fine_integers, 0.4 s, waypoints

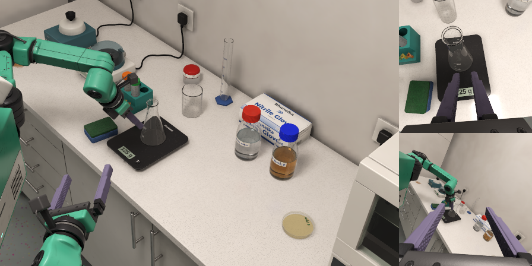R 323 -72 1352, 5 100 -7, 92 -2 39, 80. L 349 455 1043, 38 35 -86, 68 -74 0, 22. Camera 533 -827 2145, 0 75 -66, 100 3 4
32310,-7218,135205,-10757,-15476,-14882,8000,34883,45456,104307,-26600,-10404,-7398,2233

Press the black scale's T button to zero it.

32499,-7213,135162,-10760,-15468,-14888,8000,33377,39192,100013,-26589,-10894,-6927,0
